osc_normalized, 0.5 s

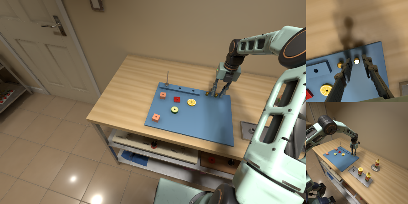R 631 -34 43, 0 0 -100, 3 -100 0, 33. Base. Camera -7 157 659, 60 18 -78, 28 -96 0

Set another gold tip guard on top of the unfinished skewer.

[0.000, 0.000, 0.001, 0.000, 0.000, 0.000, 0.99, 0.000, 0.000, 0.000]
